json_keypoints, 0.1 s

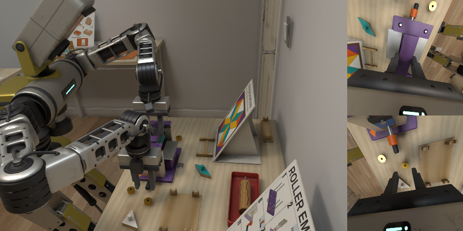R 369 -234 877, 0 0 -100, 99 -14 0, 36. L 386 -49 940, 0 0 -100, -99 14 0, 31. Base. Camera 535 -863 1456, -9 87 -49, 100 5 -8
{"right": {"points": [369.2, -234.0, 996.9, 341.7, -229.8, 876.9, 396.9, -237.7, 876.9]}, "left": {"points": [386.1, -48.2, 1060.3, 360.9, -45.0, 940.3, 411.9, -52.2, 940.4]}, "base": [0.0, 0.0, 0.000]}

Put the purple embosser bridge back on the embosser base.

{"right": {"points": [369.4, -233.7, 996.9, 341.6, -229.5, 876.9, 396.8, -237.4, 876.9]}, "left": {"points": [385.1, -48.3, 1052.3, 375.5, -47.2, 932.3, 395.3, -50.0, 932.4]}}
